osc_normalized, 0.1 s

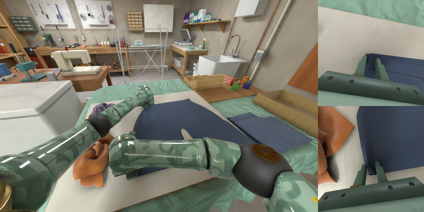R 344 220 818, 20 17 -97, 66 -75 0, 26. L 746 404 820, 48 33 -81, 57 -82 1, 27. Base. Head 25 35. Camera 193 37 1280, 74 35 -57, 42 -91 0

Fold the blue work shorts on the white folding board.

[0.004, -0.001, 0.001, -0.012, 0.003, 0.002, 0.60, 0.004, -0.006, 0.000, 0.000, 0.000, 0.000, 0.61, 0.000, 0.000, 0.000, 0.000, 0.000]
